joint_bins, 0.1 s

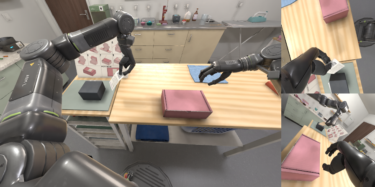R joints 82 24 -54 48 116 -89 -71, 588 -109 1016, -3 34 -94, -9 93 35, 34, tips 15 22 124, 24 71 125, 6 71 125, -10 40 66, -22 39 60. L joints 107 49 -89 86 97 -107 -8, 453 317 1045, -47 48 -74, -52 53 67, 0, tips 16 -46 122, 22 -56 125, 7 -55 124, -10 -42 57, -22 -41 52. Torso joints 266. Base. Head 24 44. Camera 100 34 1354, 61 29 -74, 41 -91 -3

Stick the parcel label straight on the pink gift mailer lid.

129 128 128 128 128 128 129 90 128 128 128 128 128 128 128 128 128 128 128 128 128 128 128 130 122 125 130 130 130 121 0 128 128 128 128 128 128 128 128 128 128 128 128 128 128 128 127 128 128 128 128 128
